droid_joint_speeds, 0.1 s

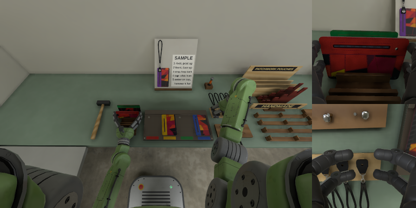R joints 25 -2 59 51 126 140 11, 494 -394 857, 0 0 -100, 1 100 0, 28, tips 18 -22 131, 18 22 130, -18 22 131, -18 -22 131. L joints -10 -34 5 108 40 16 43, 483 168 878, 100 -1 1, -1 -100 0, 126, tips 18 75 146, 18 -76 145, -18 -76 145, -18 76 145. Torso joints 685. Base. Head 0 54. Camera 105 -1 1522, 58 0 -81, 0 -100 0

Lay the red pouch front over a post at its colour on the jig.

[0.00, 0.00, 0.00, 0.00, 0.00, 0.00, 0.00, 0.78, 0.000, 0.000, 0.000, 0.000, 0.000, 0.000, 0.000, 0.000, 0.000, 0.000, 0.000, 0.000, 0.00, 0.00, 0.00, 0.00, 0.00, 0.00, 0.00, 0.05, 0.000, 0.034, -0.017, 0.000, -0.023, -0.009, 0.000, -0.020, -0.001, 0.000, 0.010, -0.003, 0.000, 0.000, 0.000, 0.00, 0.00, 0.00]
